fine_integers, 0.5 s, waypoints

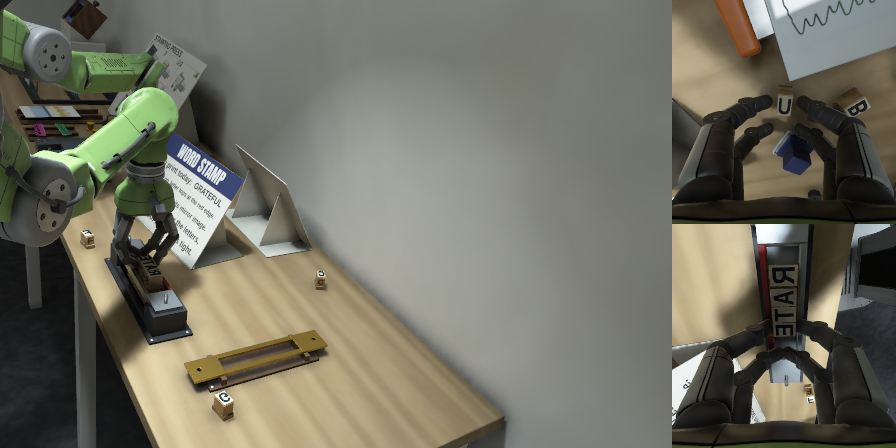R 356 -1 67, 0 0 -100, -98 19 0, 19, tips 18 -16 146, 18 18 146, -18 4 146, -18 -7 146. L 566 404 26, 0 0 -100, 51 86 0, 26, tips 18 21 147, 18 -21 147, -18 -20 146, -18 20 146. Base. Camera -80 -794 600, 69 59 -43, 70 -69 18
35605,-148,6675,-19974,24228,-19,1878,1843,-1644,14640,1842,1834,14649,-1842,408,14628,-1842,-682,14594,56640,40433,2628,-8326,-30284,62,2555,1842,2096,14678,1842,-2059,14651,-1842,-1998,14649,-1842,2028,14647,0,0,0

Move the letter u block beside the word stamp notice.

35650,-150,6686,-19966,24218,-16,385,1842,-605,14260,1842,208,14082,-1842,-1103,13869,-1842,672,13918,56613,40415,2605,-8321,-30282,63,734,1842,1076,14676,1842,-1143,14653,-1842,-1054,14653,-1842,1119,14647,12,8,2
